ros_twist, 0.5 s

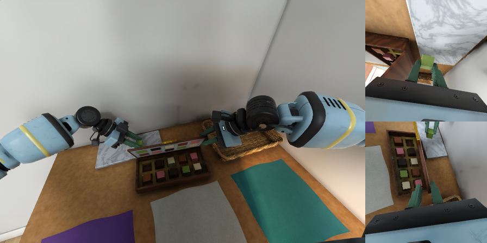R 502 -119 149, 30 55 -78, 90 10 42, 22. L 576 148 67, 0 -66 -76, 100 0 0, 28. Base. Head -6 43. Camera 201 -9 525, 73 -7 -68, -10 -99 0

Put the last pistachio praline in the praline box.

right_twist: {linear: {x: 0.000, y: 0.000, z: 0.000}, angular: {x: 0.00, y: 0.00, z: 0.00}}
right_gripper: {position: 0.022}
left_twist: {linear: {x: -0.053, y: 0.161, z: 0.015}, angular: {x: 0.00, y: 0.00, z: 0.09}}
left_gripper: {position: 0.027}
cmd_vel: {linear: {x: 0.000, y: 0.000}, angular: {z: 0.000}}
head: {pan: 0.00, tilt: 0.00}
